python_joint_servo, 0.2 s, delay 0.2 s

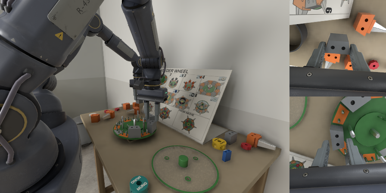R joints -18 41 7 100 -30 52 11, 447 -53 87, -1 0 -100, -55 84 0, 32. L joints -10 44 -24 80 -4 56 95, 553 273 84, 0 0 -100, -98 -18 0, 45. Torso joints 491. Base. Camera 175 -487 300, 47 85 -24, 87 -49 -2
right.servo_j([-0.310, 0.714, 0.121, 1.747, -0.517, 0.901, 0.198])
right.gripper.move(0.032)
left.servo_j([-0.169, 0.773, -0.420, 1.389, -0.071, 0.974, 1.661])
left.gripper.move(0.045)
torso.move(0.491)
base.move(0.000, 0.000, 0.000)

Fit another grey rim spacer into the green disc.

right.servo_j([-0.289, 0.556, 0.069, 1.860, -0.466, 0.909, 0.327])
right.gripper.move(0.031)
left.servo_j([-0.358, 0.638, -0.381, 1.592, -0.154, 0.963, 1.620])
left.gripper.move(0.035)
